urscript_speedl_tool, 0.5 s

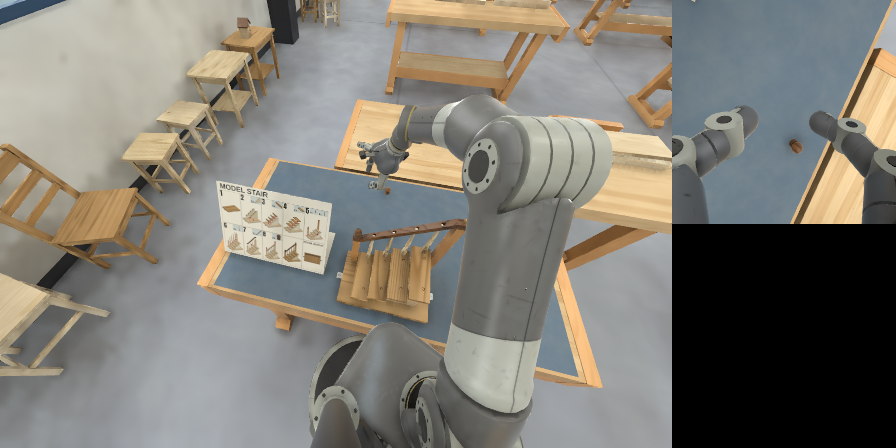R 130 624 609, -26 93 25, -11 -29 95, 43, tips 0 -34 176, 30 124 157, 0 32 178, -30 125 157. Base. Camera 866, 0 84 54, 100 0 0

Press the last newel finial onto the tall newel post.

speedl(in_tool([-0.123, 0.065, 0.086, -0.22, -0.02, 1.14]), a=5)
rq_move(182)
set_thumb([0.000, 0.000, 0.000])
set_index([0.000, 0.000, 0.000])
set_middle([0.000, 0.000, 0.000])
set_ring([0.000, 0.000, 0.000])
set_base([0.000, 0.000, 0.000])
